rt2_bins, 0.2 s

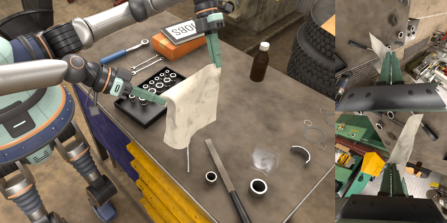R 421 313 1132, 51 67 -54, -86 34 -39, 2. L 417 534 1132, 57 -24 -79, 82 8 57, 2. Camera 843 4 1651, -53 42 -73, 65 76 -4

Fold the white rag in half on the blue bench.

0 128 128 128 128 128 128 254 128 128 128 128 128 128 247
